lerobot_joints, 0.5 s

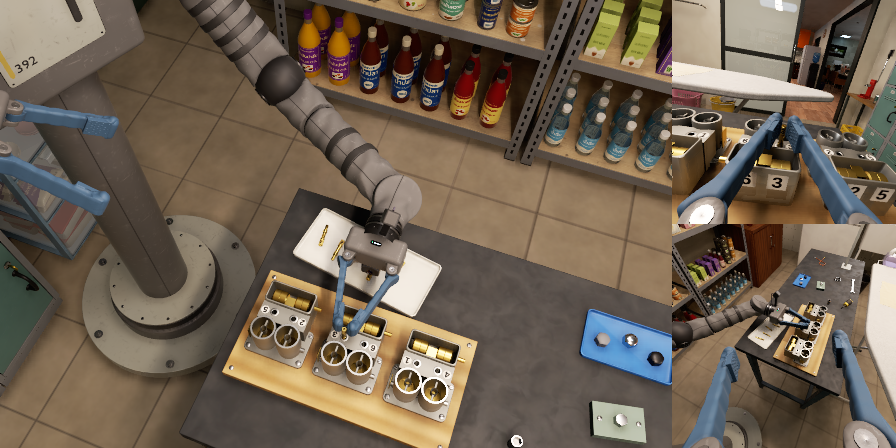R joints 74 54 -39 144 -128 91 0, 425 -88 1215, 57 62 -54, 80 -57 19, 124. L joints 35 13 -16 60 -90 69 -107, 707 63 918, 42 -91 0, -91 -42 0, 6. Camera 962 -204 1855, -36 35 -86, 70 72 0
{"right_j1.pos": 73.8, "right_j2.pos": 53.7, "right_j3.pos": -38.5, "right_j4.pos": 143.8, "right_j5.pos": -128.0, "right_j6.pos": 90.8, "right_j7.pos": -0.2, "right_grip.pos": 100, "left_j1.pos": 35.0, "left_j2.pos": 13.3, "left_j3.pos": -16.0, "left_j4.pos": 59.6, "left_j5.pos": -90.1, "left_j6.pos": 68.8, "left_j7.pos": -107.2, "left_grip.pos": 5}

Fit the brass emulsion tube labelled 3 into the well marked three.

{"right_j1.pos": 73.8, "right_j2.pos": 53.7, "right_j3.pos": -38.5, "right_j4.pos": 143.8, "right_j5.pos": -128.0, "right_j6.pos": 90.8, "right_j7.pos": -0.2, "right_grip.pos": 100, "left_j1.pos": 35.0, "left_j2.pos": 13.1, "left_j3.pos": -16.0, "left_j4.pos": 58.7, "left_j5.pos": -89.9, "left_j6.pos": 69.1, "left_j7.pos": -108.2, "left_grip.pos": 6}
